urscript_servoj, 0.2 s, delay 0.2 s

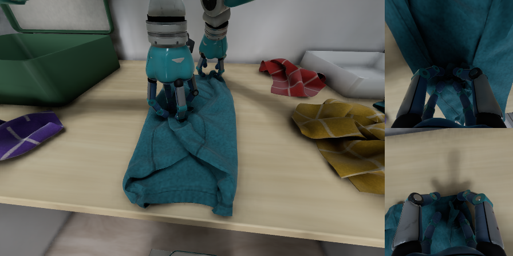R joints 86 2 -80 26 -107 59 7, 666 -12 827, 42 2 -91, -70 -63 -34, 46, tips 0 -30 123, 30 0 123, 0 30 124, -30 0 123. L joints 71 30 -70 101 -106 92 23, 406 68 828, 0 1 -100, 50 -86 -1, 26, tips 0 20 123, 20 0 123, 0 -20 123, -20 0 123. Torso joints 402. Base. Head 5 42. Camera 161 7 1000, 74 7 -67, 9 -100 0
servoj([1.5035, 0.0312, -1.3982, 0.4506, -1.8728, 1.0336, 0.1208]) # right
rq_move(161) # right
set_thumb([0.000, -0.030, 0.123]) # right
set_index([0.030, 0.000, 0.123]) # right
set_middle([0.000, 0.030, 0.124]) # right
set_ring([-0.030, 0.000, 0.123]) # right
servoj([1.2338, 0.5280, -1.2134, 1.7684, -1.8527, 1.6002, 0.3969]) # left
rq_move(202) # left
set_thumb([0.000, 0.020, 0.123]) # left
set_index([0.020, 0.000, 0.123]) # left
set_middle([0.000, -0.020, 0.123]) # left
set_ring([-0.020, 0.000, 0.123]) # left
set_torso([0.402])
set_base([0.000, 0.000, 0.0000])
set_head([0.0888, 0.7320])

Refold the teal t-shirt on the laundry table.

rq_move(160) # right
set_middle([0.000, 0.031, 0.124]) # right
servoj([1.2332, 0.5278, -1.2139, 1.7687, -1.8534, 1.5999, 0.3977]) # left
rq_move(233) # left
set_thumb([0.000, 0.011, 0.123]) # left
set_index([0.012, 0.000, 0.123]) # left
set_middle([0.000, -0.012, 0.123]) # left
set_ring([-0.012, 0.000, 0.123]) # left
set_head([0.0878, 0.7300])
